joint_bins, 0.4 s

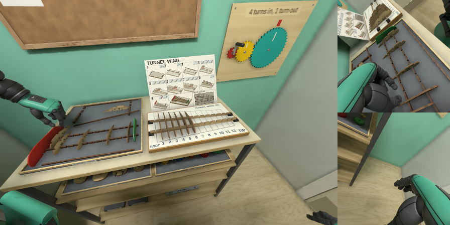R joints 84 111 -125 122 -164 17 -117, 301 -432 711, 0 0 -100, 100 0 0, 96, tips 15 -12 123, 21 106 124, 4 106 125, -13 107 122, -28 104 102. L joints 121 99 -103 78 112 -93 -80, 355 592 957, -6 15 -99, -48 86 16, 4, tips 15 -33 124, 15 -61 125, 7 -44 74, -10 -40 66, -21 -39 60. Torso joints 219. Base. Head 15 30. Camera 155 24 1280, 74 23 -63, 26 -96 -4

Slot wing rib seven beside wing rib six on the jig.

128 128 128 128 128 128 128 255 128 128 128 128 128 128 128 128 128 128 128 128 128 128 128 117 121 122 95 132 131 97 12 128 128 128 128 128 128 128 128 128 128 128 128 128 128 128 128 128 128 128 128 128
